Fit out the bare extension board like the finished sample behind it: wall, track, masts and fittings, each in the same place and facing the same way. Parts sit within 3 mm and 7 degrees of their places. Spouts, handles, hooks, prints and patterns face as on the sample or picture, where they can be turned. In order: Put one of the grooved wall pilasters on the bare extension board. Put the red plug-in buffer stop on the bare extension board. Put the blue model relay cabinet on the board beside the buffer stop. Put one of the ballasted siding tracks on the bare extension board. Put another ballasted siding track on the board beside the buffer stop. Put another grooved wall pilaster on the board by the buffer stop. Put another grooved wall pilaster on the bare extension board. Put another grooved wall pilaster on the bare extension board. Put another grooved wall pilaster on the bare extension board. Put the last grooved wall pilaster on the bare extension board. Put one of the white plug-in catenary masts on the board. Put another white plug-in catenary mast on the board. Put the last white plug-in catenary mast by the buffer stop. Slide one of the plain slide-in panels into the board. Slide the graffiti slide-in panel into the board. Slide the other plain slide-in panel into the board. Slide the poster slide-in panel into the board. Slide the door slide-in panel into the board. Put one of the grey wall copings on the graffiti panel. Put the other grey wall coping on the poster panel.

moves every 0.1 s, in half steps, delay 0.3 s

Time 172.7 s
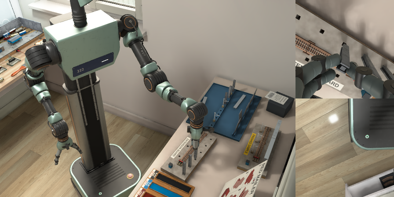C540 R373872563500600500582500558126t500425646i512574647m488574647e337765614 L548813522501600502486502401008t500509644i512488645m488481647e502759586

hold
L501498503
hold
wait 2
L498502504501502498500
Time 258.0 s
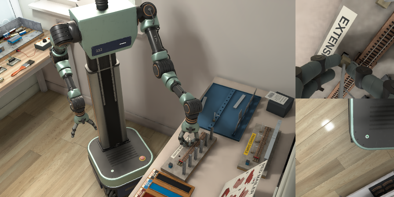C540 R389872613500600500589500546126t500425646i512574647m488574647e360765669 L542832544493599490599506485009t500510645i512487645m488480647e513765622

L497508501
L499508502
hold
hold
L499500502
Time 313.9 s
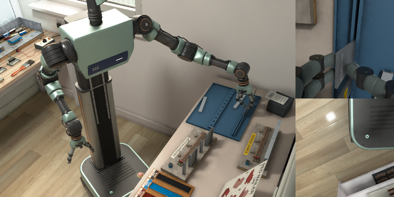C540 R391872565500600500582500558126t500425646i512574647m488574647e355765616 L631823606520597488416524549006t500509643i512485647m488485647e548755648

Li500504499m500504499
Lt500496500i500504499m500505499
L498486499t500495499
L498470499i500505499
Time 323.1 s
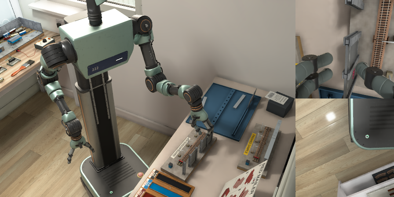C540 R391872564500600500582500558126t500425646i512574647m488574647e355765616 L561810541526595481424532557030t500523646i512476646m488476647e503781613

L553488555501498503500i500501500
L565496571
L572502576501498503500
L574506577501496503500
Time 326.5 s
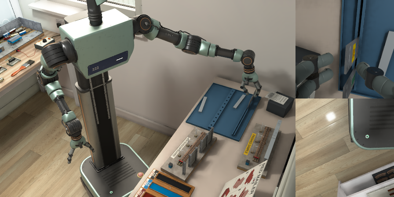C540 R391872565500600500582500558126t500425646i512574647m488574647e355765616 L641814622520597488416524549030t500524646i512477646m488477647e554747651

L496528500
L495524502
L495520502
hold
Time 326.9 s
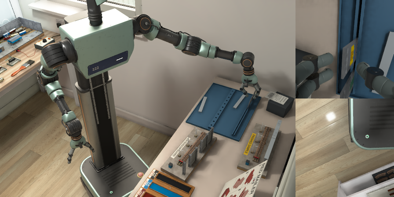C540 R391872565500600500582500558126t500425646i512574647m488574647e355765616 L641819622520597488416523549030t500524646i512477646m488477647e553748649

hold
hold
L497498501
Lt500496501i500503501m500504500
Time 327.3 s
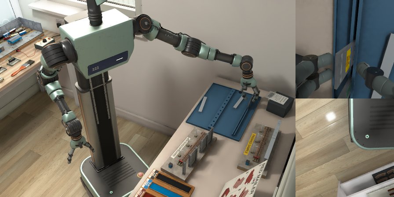C540 R391872565500600500582500558126t500425646i512574647m488574647e355765616 L640823622520597488416524549030t500524646i512477646m488477647e553749647

Lt500493499m500503501
Lt500493499m500503501
Lt500492498i500503501m500503501
Lt500493499i500503501m500504500
Lt500493498i500503500m500505499
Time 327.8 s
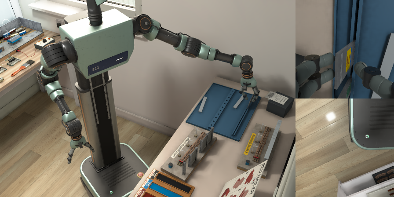C540 R391872565500600500582500558126t500425646i512574647m488574647e355765616 L640823622520597488416524549023t500520646i512479647m488480648e553749647

Lt500493498i500504499m500505499
Lt500493498i500505499m500505499
Lt500494498m500504499
Lt500494498i500504499m500504499
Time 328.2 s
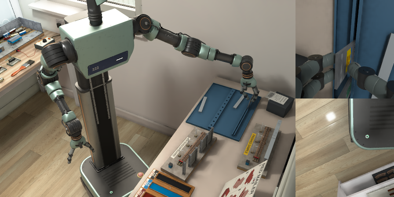C540 R391872565500600500582500558126t500425646i512574647m488574647e355765616 L640823622520597488416524549011t500511644i512482648m488484648e553749647

Lt500494498i500504499
Lt500495499m500504499
Li500503500m500504500
L498494499
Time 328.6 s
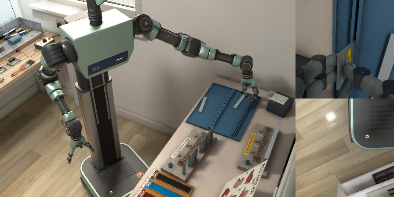C540 R391872565500600500582500558126t500425646i512574647m488574647e355765616 L640823622520597488416524549000t500505642i512487647m488487647e553749647

L500484500i500503500
L500470500i500504500m500506498
L494458495i500505499m500507498
L484452483500498500500
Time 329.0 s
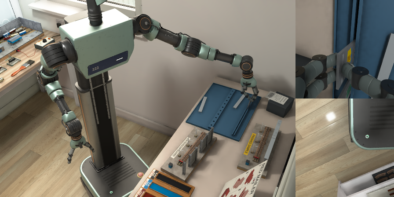C540 R391872565500600500582500558126t500425646i512574647m488574647e355765616 L640822622520597488416523549000t500504643i512487648m488488648e553748648

L462454459
L441462435501496498500
L427470421499496497500
L426474419498496499500
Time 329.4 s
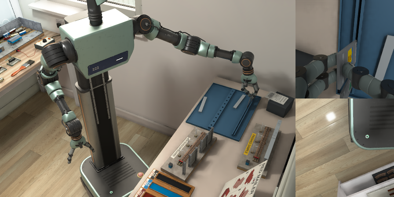C540 R391872565500600500582500558126t500425646i512574647m488574647e355765616 L639815619521597488416524549000t500504643i512488648m488489648e553748652

L429476418498496499500
L428474415498496499500
L427474417498496499500
L426474419498494499500
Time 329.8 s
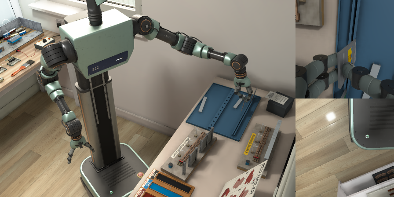C540 R391872565500600500582500558126t500425646i512574647m488574647e355765616 L624809603522597489415525546000t500504643i512488648m488489648e548752658

L426474416498494499500
L429474418499496497500
L428476420499496497500
L428476420498496499500
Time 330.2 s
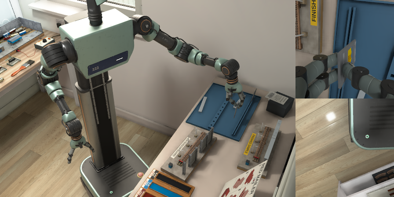C540 R391872565500600500582500558126t500425646i512574647m488574647e355765616 L607803583524596489413527542000t500504643i512488648m488489648e543762649

L428476420500496500500
L426476416500496500500
L427476417499496497500
L426476419499496497500
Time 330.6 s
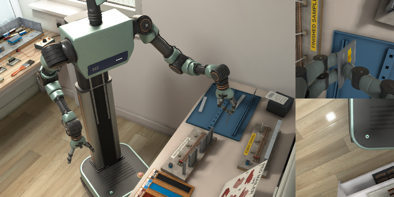C540 R391872565500600500582500558126t500425646i512574647m488574647e355765616 L592799566526596489412528539000t500504643i512488648m488489648e534770633

L426474421499494497500
L429474422
L433476424498496499500
L438480431498496499500
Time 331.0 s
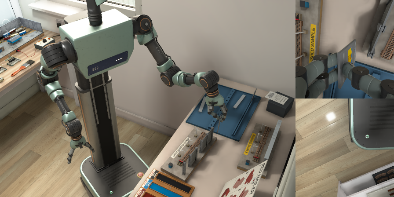C540 R391872564500600500582500558126t500425646i512574647m488574647e355765616 L579794550527596489412529537000t500504643i512488648m488489648e524774617

L452484449
L468488466499498497500
L485494486
hold
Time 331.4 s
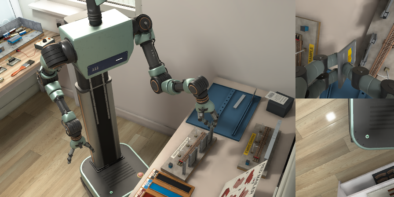C540 R391872564500600500582500558126t500425646i512574647m488574647e355765616 L565790534528595489411530534000t500504643i512488648m488489648e510772600

hold
hold
L499498502
L499498502
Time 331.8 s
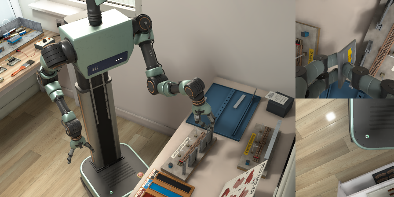C540 R391872564500600500582500558126t500425646i512574647m488574647e355765616 L562789531529595489411531533000t500504643i512488648m488489648e505771595

L501498503
hold
hold
hold
B499501495
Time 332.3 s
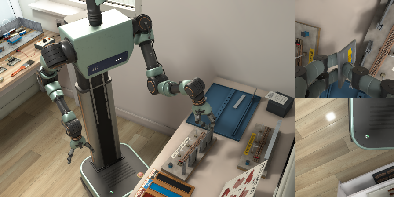C540 R391872564500600500582500558126t500425646i512574647m488574647e355765616 L562789531529595489411531533000t500504643i512488648m488489648e506771595

B496503482
L498498504 B491505465
B487508449
B485509440
B485510438
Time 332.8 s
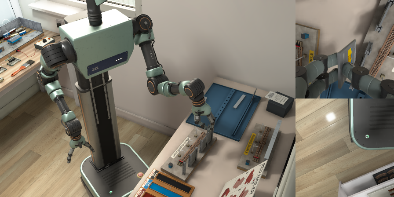C540 R390872566500600500583500556126t500425646i512574647m488574647e355765618 L561789529529595489412531535000t500504643i512488648m488489648e505771594

B485509443
B489507455
B494504473
hold
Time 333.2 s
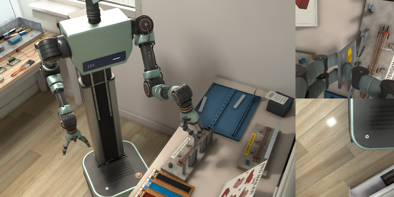C540 R381872580500600500591500542126t500425646i512574647m488574647e355765637 L543789516527595484418531549000t500504643i512488648m488489648e500771589

hold
hold
hold
hold
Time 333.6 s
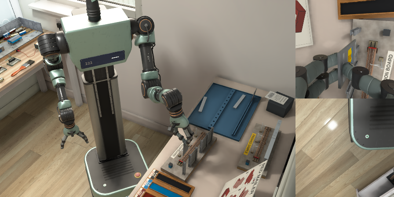C540 R378872588500600500594500533126t500425646i512574647m488574647e357765647 L533789509525595482423531556000t500504643i512488648m488489648e496771586

L498506504
L496516503
L496520500
L497518501
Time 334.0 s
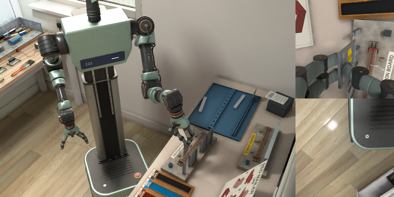C540 R378872587500600500594500533126t500425646i512574647m488574647e357765647 L534789509525595482423531556000t500504643i512488648m488489648e497771586

L499510502
hold
hold
L501500498501502498500
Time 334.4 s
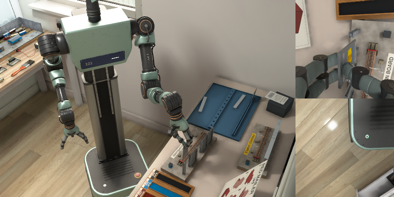C540 R378872587500600500594500533126t500425646i512574647m488574647e357765647 L533793509525595482423531556000t500504643i512488648m488489648e496772587

L503500495504504497500
L504500491506506496500
L505498489507506495500
L504500491505504494500
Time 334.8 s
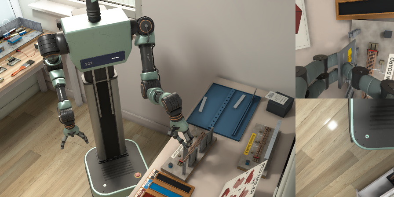C540 R378872588500600500594500533126t500425646i512574647m488574647e357765647 L534794508526595483424531557000t500504643i512488648m488489648e496772587

L503498495504504496500
L501498498
L500498500
hold
